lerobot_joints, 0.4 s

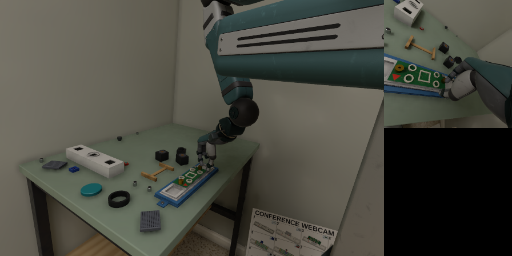R joints 2 76 138 -73 0, 350 6 847, 3 0 -100, 100 -3 3, 11, tips 15 29 124, 15 65 124, 6 44 74. Torso joints 838. Base. Camera -108 387 1133, 79 -55 -26, -55 -83 8
{"j1.pos": 1.7, "j2.pos": 76.3, "j3.pos": 137.9, "j4.pos": -73.0, "j5.pos": 0.0, "grip.pos": 11, "thumb_x.pos": 14.9, "thumb_y.pos": 28.6, "thumb_z.pos": 124.5, "index_x.pos": 15.1, "index_y.pos": 64.6, "index_z.pos": 124.5, "middle_x.pos": 6.1, "middle_y.pos": 43.9, "middle_z.pos": 74.2, "t1.pos": 838.1, "forward.pos": 0.0, "left.pos": 0.0, "turn_left.pos": 0.0}

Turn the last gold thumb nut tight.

{"j1.pos": 0.1, "j2.pos": 77.5, "j3.pos": 136.4, "j4.pos": -71.3, "j5.pos": 0.1, "grip.pos": 12, "thumb_x.pos": 14.6, "thumb_y.pos": 28.7, "thumb_z.pos": 124.4, "index_x.pos": 14.4, "index_y.pos": 65.8, "index_z.pos": 125.8, "middle_x.pos": 6.0, "middle_y.pos": 43.8, "middle_z.pos": 74.2, "t1.pos": 836.3, "forward.pos": 0.0, "left.pos": 0.0, "turn_left.pos": 0.0}
